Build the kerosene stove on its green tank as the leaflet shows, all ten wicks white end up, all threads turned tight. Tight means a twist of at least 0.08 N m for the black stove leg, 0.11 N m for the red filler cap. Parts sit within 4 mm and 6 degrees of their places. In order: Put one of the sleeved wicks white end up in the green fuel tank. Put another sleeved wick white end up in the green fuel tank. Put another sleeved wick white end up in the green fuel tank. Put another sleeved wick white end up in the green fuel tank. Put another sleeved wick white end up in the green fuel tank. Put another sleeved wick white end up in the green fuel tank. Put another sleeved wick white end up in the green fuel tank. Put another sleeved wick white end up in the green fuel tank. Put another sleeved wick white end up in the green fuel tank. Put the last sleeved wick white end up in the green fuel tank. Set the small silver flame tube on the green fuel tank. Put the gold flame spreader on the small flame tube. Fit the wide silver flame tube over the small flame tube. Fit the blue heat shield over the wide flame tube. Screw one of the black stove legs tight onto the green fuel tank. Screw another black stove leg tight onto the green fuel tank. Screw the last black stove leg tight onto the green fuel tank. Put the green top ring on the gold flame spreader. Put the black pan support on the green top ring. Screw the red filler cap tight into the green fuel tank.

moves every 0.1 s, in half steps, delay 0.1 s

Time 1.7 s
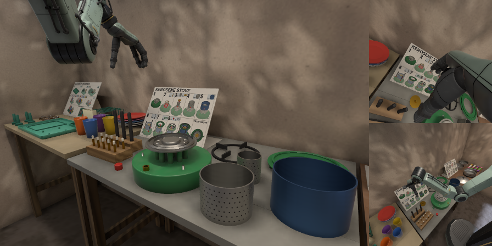C514 R439487491500600500572500569115t519487648i527625649m505626650r484626645e430476395

hold
Rm500498500
Ri497500500m500477498r500488501
Ri495500500m501448482r500451492
Ri493500499m502436455r502430465
Rm502454450r503441438
Rm502481465r503473445
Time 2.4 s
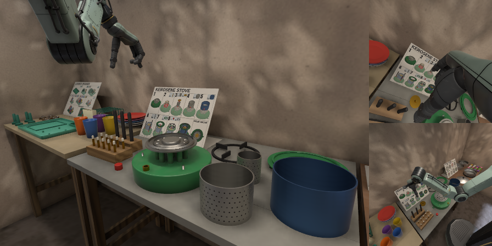C514 R439487491500600500572500569086t519487647i521622649m506562618r484562623e430476395

Rr501495471
Rm500499492r500500491
Ri500501500r500500498
R499508494500498500500t500503501i500497500m500500496
R496524486500494500500t500507501i500494500
